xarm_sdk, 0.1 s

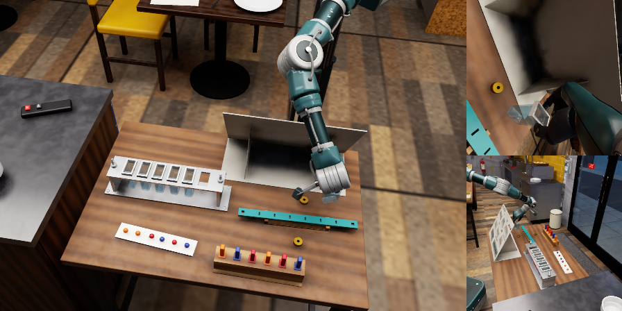R 324 -495 119, 28 41 -87, -83 55 0, 16, tips 15 25 124, 15 69 125, 6 44 70, -10 40 62, -21 39 56. Base. Camera 610 -1271 1099, -44 49 -75, 71 70 4
arm.set_servo_cartesian([323.9, -494.9, 118.6, -179.9, 29.8, -123.5])
arm.set_gripper_position(139)
arm.move_thumb(14.9, 25.4, 124.1)
arm.move_index(15.2, 68.7, 125.0)
arm.move_middle(6.5, 43.6, 70.2)
arm.move_ring(-9.8, 40.2, 62.5)
arm.move_little(-20.9, 39.4, 56.4)
base.move(0.0, 0.0, 0.0)

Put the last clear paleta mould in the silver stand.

arm.set_servo_cartesian([324.1, -494.8, 119.8, -180.0, 29.9, -123.5])
arm.set_gripper_position(10)
arm.move_thumb(15.3, 35.1, 122.2)
arm.move_index(16.2, 59.2, 123.1)
arm.move_middle(6.5, 43.5, 67.2)
arm.move_ring(-9.8, 40.2, 59.5)
arm.move_little(-21.0, 39.6, 55.1)
